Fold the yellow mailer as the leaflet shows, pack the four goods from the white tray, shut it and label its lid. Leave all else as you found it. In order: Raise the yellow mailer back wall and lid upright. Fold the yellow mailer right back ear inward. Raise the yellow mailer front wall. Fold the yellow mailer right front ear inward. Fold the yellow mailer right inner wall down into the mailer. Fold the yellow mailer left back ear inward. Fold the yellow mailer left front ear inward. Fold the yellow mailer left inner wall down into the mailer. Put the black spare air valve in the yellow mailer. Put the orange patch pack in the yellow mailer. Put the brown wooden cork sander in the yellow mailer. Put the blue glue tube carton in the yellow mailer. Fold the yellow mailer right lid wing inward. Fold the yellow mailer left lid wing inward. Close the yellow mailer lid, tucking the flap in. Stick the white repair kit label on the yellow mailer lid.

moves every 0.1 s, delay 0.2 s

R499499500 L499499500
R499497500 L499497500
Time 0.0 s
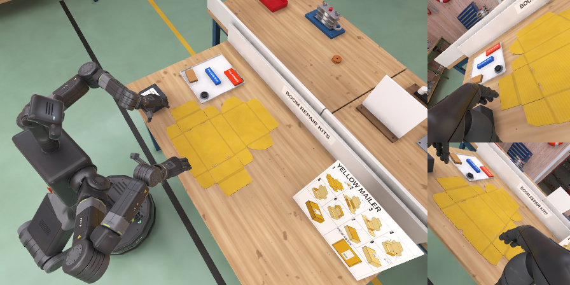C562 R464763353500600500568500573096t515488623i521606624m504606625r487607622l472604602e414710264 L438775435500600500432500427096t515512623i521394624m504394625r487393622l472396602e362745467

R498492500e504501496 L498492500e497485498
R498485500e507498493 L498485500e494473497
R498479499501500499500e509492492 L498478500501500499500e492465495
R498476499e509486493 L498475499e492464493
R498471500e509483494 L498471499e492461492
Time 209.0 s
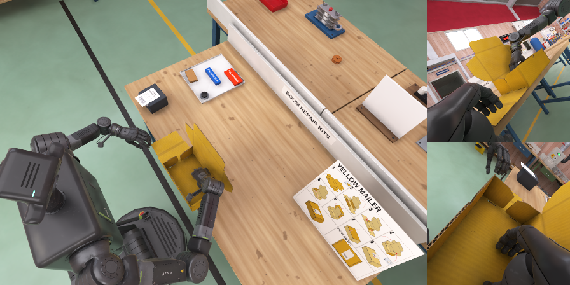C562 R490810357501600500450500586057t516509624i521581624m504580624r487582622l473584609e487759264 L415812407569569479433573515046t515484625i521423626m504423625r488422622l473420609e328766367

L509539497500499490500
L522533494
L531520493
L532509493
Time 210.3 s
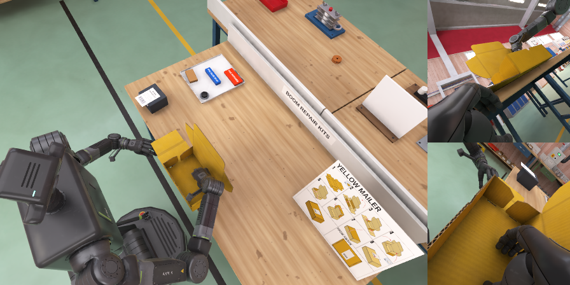C562 R490810357501600500450500586057t517509624i521581624m504580624r487582622l473584609e487759264 L425827404580556480446583513046t515484625i521423626m504423625r488422622l473420609e347775367

L509465502501507502500
L513467504502510504500
L517470505502514506500
L521472506503517507500
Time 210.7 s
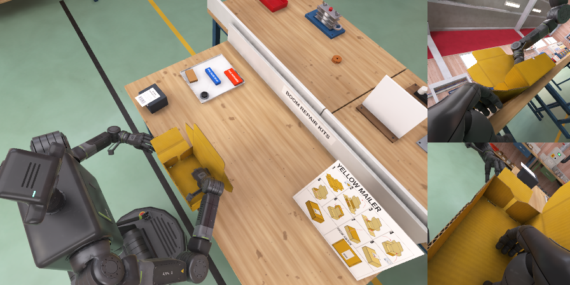C562 R490810357501600500450500586057t516509624i521581624m504580624r487582622l473584609e488759264 L428814405577558474445581520046t515484625i521423626m504423625r488422622l473420609e341773370

L524473506504518507500
L525475504504518507500e517487540
L525476502503517506500e520488536
L523477496501515503500m500499500e521492527
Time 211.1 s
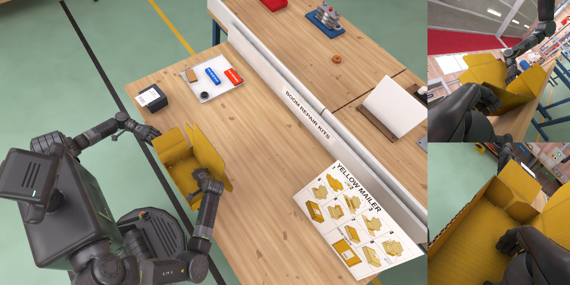C562 R490810357501600500450500586057t517509624i521581624m504580624r487582622l473584609e488759264 L435804406563567460444574537046t515484625i521423626m504423625r488422622l473420609e345768385

L523478490500513500500
L522479485498512498500
L523481482497511497500
L524484479497510497500
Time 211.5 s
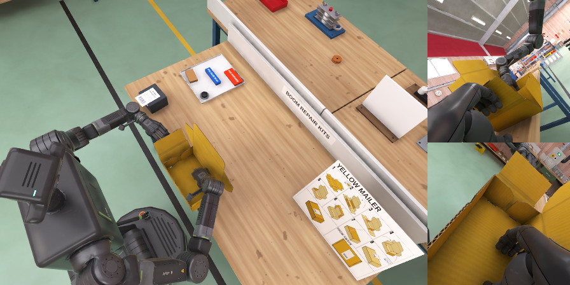C562 R490810357501600500450500586057t517508624i521581624m504579624r487582622l473584609e488759264 L444795403553568449451573547046t515484625i521423626m504423625r488422622l473420609e353766393

L524488477498509498500m500498500
L525490475498509499500
L525492475500508500500
L527496477503505503500m500501500
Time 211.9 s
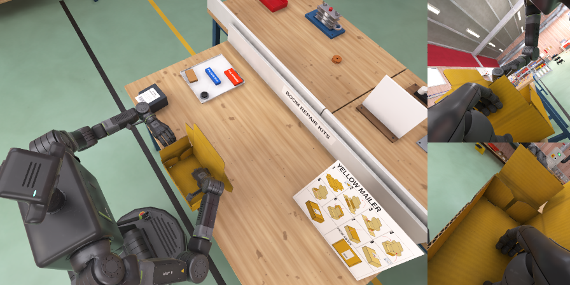C562 R490810357501600500450500586057t517508624i521581624m504579624r487582622l473584609e488759264 L452789394547564440460577551046t515484625i521424626m504422625r488422622l473420609e362768394

L527499480507502506500
L523503486512501508500i500496500
L517504492515500510500
L511506497517499512500i500496500
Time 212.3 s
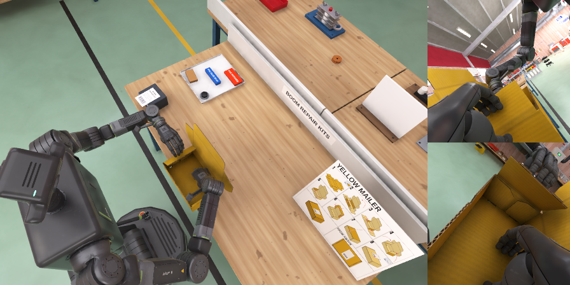C562 R490810357501600500450500586057t517508624i521581624m504579624r487582622l473584609e488759264 L461789386540572443459569559045t515484625i521425625m504423625r488422622l473420609e369768395

L507506498517499512500e500488515
L505507500517500512500i500501500
L503508501517500511500
L502510501517500512500
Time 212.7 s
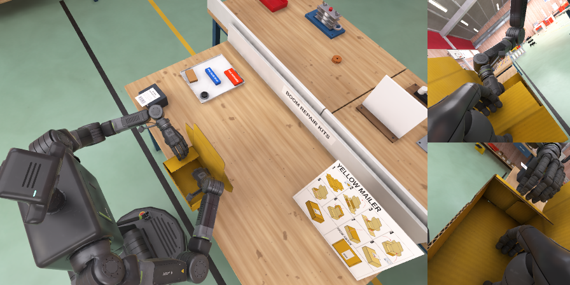C562 R490810357501600500450500586057t517509624i521581625m504580624r487582622l473584609e487759264 L464791386527589462449546572047t515484625i521421625m504421625r488422622l473420609e370763400

L502510500517499512500
L504509497517500512500m500503500
L507510493517500511500
L509515491517500512500
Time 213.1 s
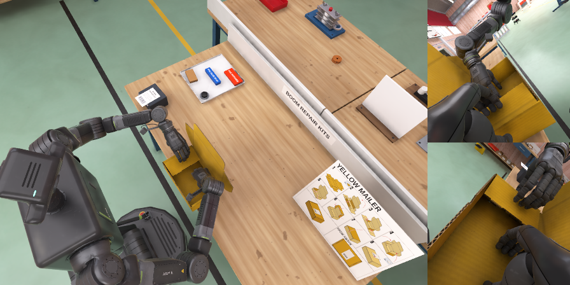C562 R490810357501600500450500586057t517509624i521581624m504580624r487582622l473584609e487759264 L464795386511598484443520580047t515484625i521423625m504422625r488422622l473420609e373760404

L509519490516500511500
L506514493510500508500
L503506497504500503500m500501501
L501502500
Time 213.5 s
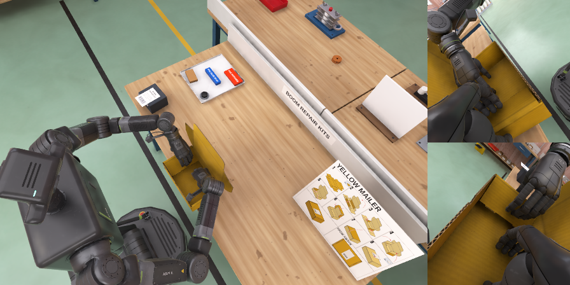C562 R490810357501600500450500586057t517509624i521581625m504580624r487582622l473584609e487759264 L466800384498600504442496581047t515485625i521423625m504423625r488422622l473420609e380759404

Lm500500501
hold
Lt500497500
L501503502501501501500t500499500i500505500m500501500r500505500l500505500
L500508504504503503500
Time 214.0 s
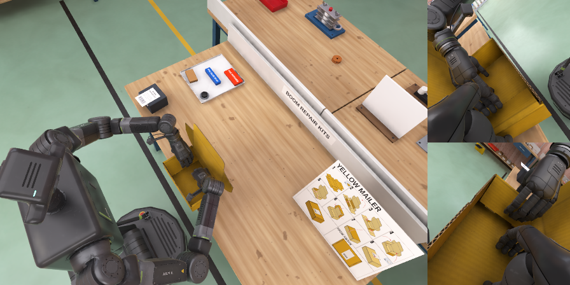C562 R490810357501600500450500586057t517509624i521581625m504580624r487582622l473584609e487759264 L466801384497600505442495581047t515485625i521423625m504423626r488422622l473420609e380759404

L499511505505505504500i500505500m500501499r500505500l500505500
L498511506505505504500t500492499m500503499r500504500l500504500
L498509506503503503500
L498507506t500492499i500502500m500503500r500503500l500503500
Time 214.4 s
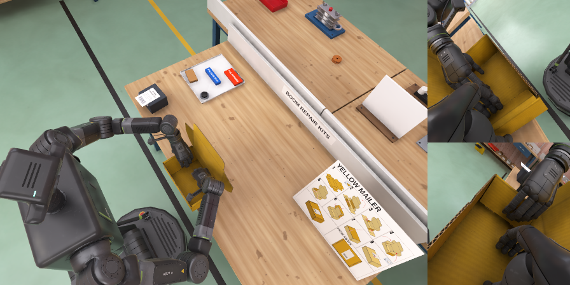C562 R490810357501600500450500586057t517509624i521581625m504580624r487582622l473584609e487759264 L465804385494599510447488584042t515483624i521427625m504424625r488428622l473426609e382759405

L499506505t500495500i500503500m500503500r500503500l500503500
L499506505t500496500i500504500m500503500r500503500l500503500
L499505504t500496500i500505500m500503500r500503500l500503500
L499504504500500500500t500496499i500505499m500504500r500501500l500503500
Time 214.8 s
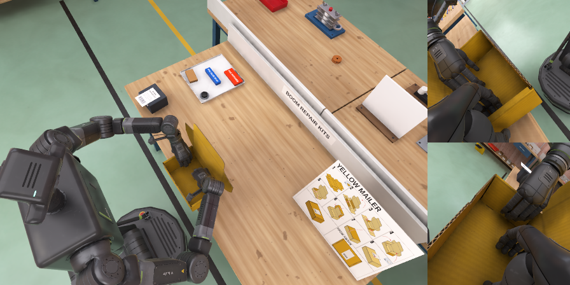C562 R490810357501600500450500586057t517509624i521581625m504580624r487582622l473584609e487759264 L464806387493599511448486584031t515475624i521428625m504428625r488431622l473430609e382759405

L499504504r500502500
L499504505500500500500
L498504505
hold
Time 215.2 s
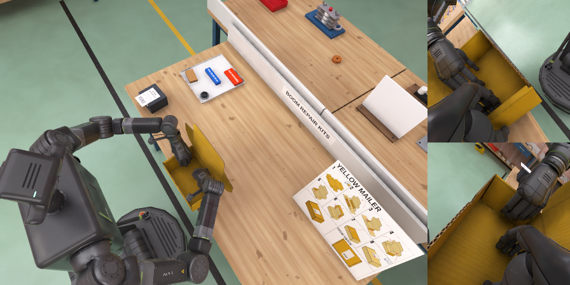C562 R490810357501600500450500586057t516509624i521582625m504580625r487582622l473584609e487759264 L464806387494599511448487584026t515471623i521429625m504429625r488432622l473433609e381759405

Rt499508500 L498504505500499501500r500502499
L498505506499499501500
Ri500496500
L498504506500500501500r500501500
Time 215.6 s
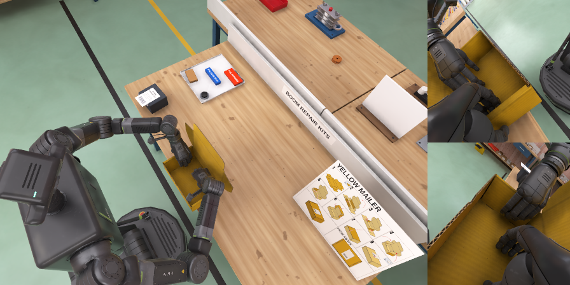C562 R490810357501600500450500586057t517509624i521582625m504580625r487582622l473584609e487759264 L464806387494599510448489584026t515470623i521429625m504429625r488432622l473433609e381759405

Rt499508500m500499500 L498504506500500500500
Rt499509500 L497504507r500501500
L497504507499499500500
L498504506499499500500
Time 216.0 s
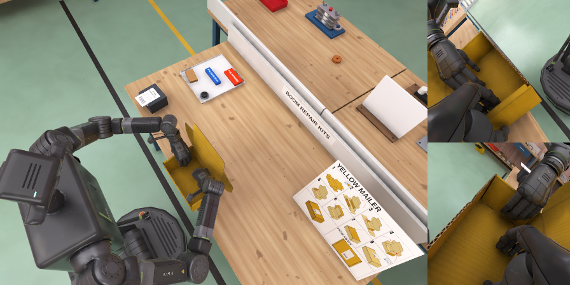C562 R490810357501600500450500586057t516510624i521582625m504581625r487582622l473584609e487759264 L464806387496600508448491585027t515470623i521428625m504429626r487431622l473433609e380759405

L498504506498500500500
L498503506498500500500
Ri500495500 L498502506497500499500
L498502506497499499500t500499500i500507499
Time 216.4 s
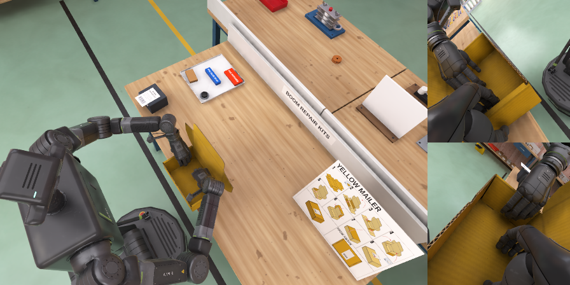C562 R490810357501600500450500586057t516510624i521582625m504580624r487582622l473584609e487759264 L464807388497600505448494585028t515470623i521427625m504428626r487430622l473433609e379759405

L498502506497499499500t500498500
L498501506497499499500t500497500i500508499
L498500506497500499500t500497499i500509498m500505498
L498500506497500499500t500496499m500506498
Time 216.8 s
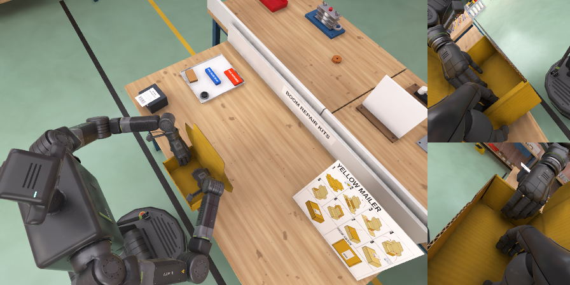C562 R490810357500600500450500586057t516510624i521582625m504580624r487582622l473584609e487759264 L463807388500600500447500585026t515469623i521427626m504427626r487430622l473433609e378759404

L498499506497500498500t501496499i500510498
L498499506497499498500t501496499i500511498
L498498506497499498500t501496499m501507498
L498498506497499499500t500495499i499512498r500504499
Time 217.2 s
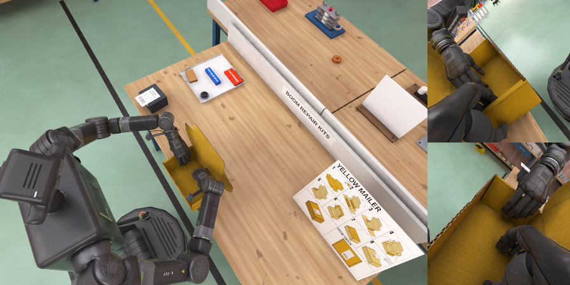C562 R490810357500600500450500586057t516510624i521582625m504580624r487582622l473584609e487759264 L463806388503600496448505585023t516466622i521427626m504428626r487429622l473433609e376760404

L498498506497500499500t500493498i499515497m500510498l500502500
L499498506497500498500t500492498i499516497r501505499l500503500
L499498506497500498500t501491497m500511497
L499498506497499498500t501490496i500516496
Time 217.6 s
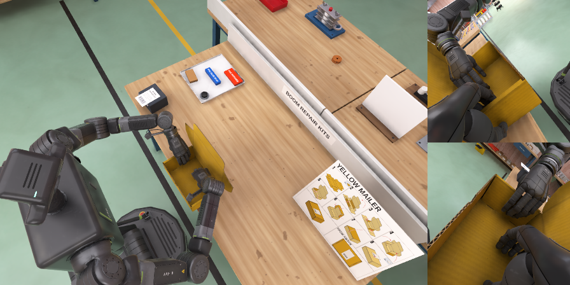C562 R490810357500600500450500586057t516510624i521582625m504580624r487582622l473584609e487759264 L463806388505600492448510585021t516464622i521428626m503429626r487430622l473433609e376760404

L499497506t501487496i500517496m501511497r500504499
L499497505498499499500t501487495r500504499l500502500
Lt502487495i499517495r500504499
Lt502485494i499517495m500510497l500503499
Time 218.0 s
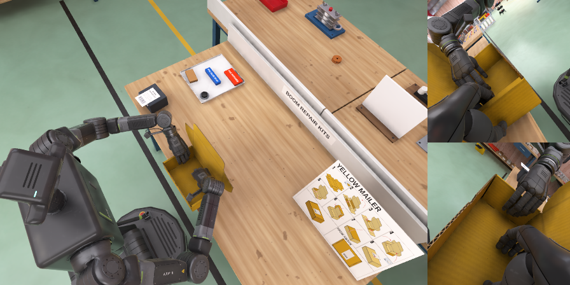C562 R490810357500600500450500586057t516509624i521582624m504580624r487582622l473584609e487759264 L463806389507599489448513584013t516462622i521433626m504433626r488433622l473435609e375760404

Rt499508501i500496501 L501498503501500500500t502485494r500503499
L501501503503500501500t502484493i499516495m500509497
L501503502504500502500t502483493i499516495m501508497r500502500
Rt499508500 L502506501504500503500t502482492i499517494m501508497
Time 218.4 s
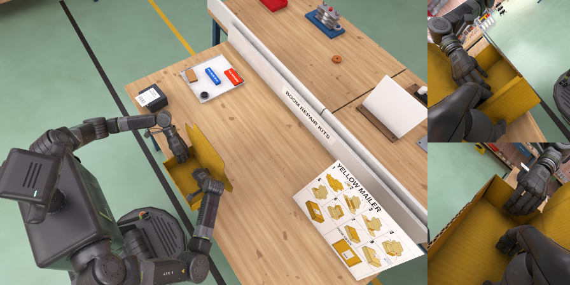C562 R490810357500600500450500586056t516509624i521581625m504580624r487582622l473584609e487759264 L462806389506599490448512584008t516459621i521437625m504437625r488436621l473437609e375760404

Rt499510499i500496500 L502509501504500503500t503481491m500509497r500502500l501501500
Rt499511499i500495500m500499500 L502511501504499503500t503480491i500518494m500509497r500503499l500500501
L501514501505499503500t503479490
Rt499510500i501496500 L502514500505500503500i499517494m501509497r500502500l500501500
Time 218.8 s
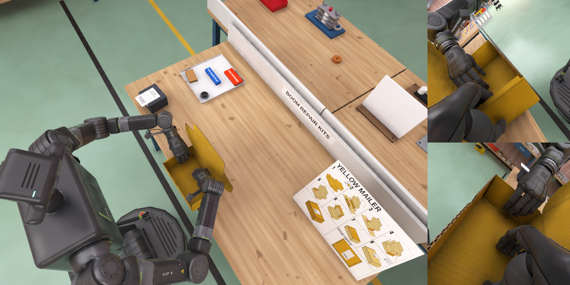C562 R490810357501600501450500586056t516509624i520581625m504579625r487582622l473584609e487759264 L462807389503600495447506585003t516457620i521439625m504439624r488438621l473438609e376760404

Rt499508500m500501500 L501515500504500503500t503479489i498518493r500502500
Rt499507500i501497500 L501513500t503478489l500502500
Rt499506500 L501511500501500502500t503477488i499519493r500503499
Rm500501501 Lt503476487m500509496
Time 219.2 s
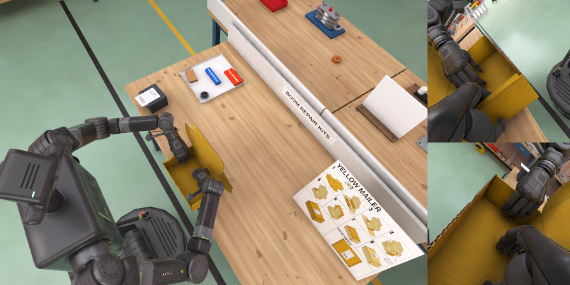C562 R490810357501600501450500586056t516509624i520582625m504580625r487582622l473584609e487759264 L463809389501600499447501585003t517458620i520439625m505440624r488439621l473439609e377760404

Ri501498501 Lt503475486i500520492l500502500
R500517495
R501511495 L500508500t503473485i499521491m500510496l500502499
R501505495498500501500t499505500 L499506501
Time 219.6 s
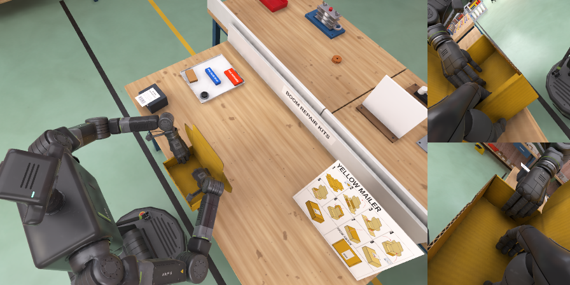C562 R490810357500600501450499586056t516509624i520581625m504580625r487582622l473584609e487759264 L463809389501600500448501585003t517458620i522440625m504440624r488440620l473440609e378760404

R501499497498501500500 L499504503t503471484r500503499l500502500
R502494501499501500500t500505500i500495500m500499500 L501502506
R504492508500501500500t500499501i500499500m501500500 L503501513501500501500
R506492516500501500500i500502500m500501500 L505501518
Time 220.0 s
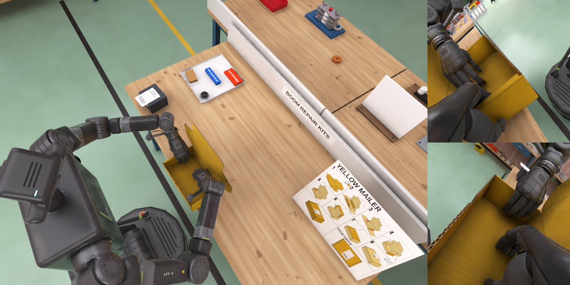C562 R490810356500600499450500587052t515513624i521581626m504581625r487582622l473584609e488759263 L463809389500600499448501585003t516457620i519439625m504440624r487440620l472441609e377760404

R506495521500502500500m500501500 L507501523501501500500
R506498524i500501500 L508501526t504472484i501523490m501511496
R507499525 L509501528
R507499524500501500500 L509501527500500500500
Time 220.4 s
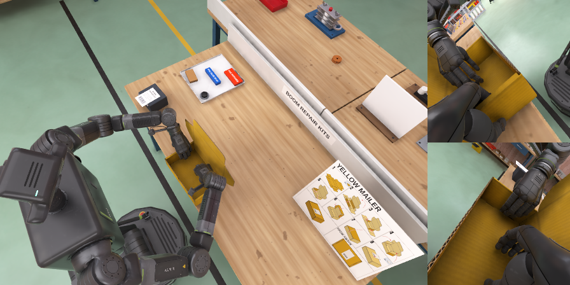C562 R493808364499600500452500588054t515512625i521581626m504581625r487582622l473584609e488757270 L465808398500600500449500586003t516457620i518439625m504440624r487440620l473442609e381758406

R506500522 L509501525500501500500
R505502519500501499500 L507501521
R503504513 L505501514
R502507508 L503501509
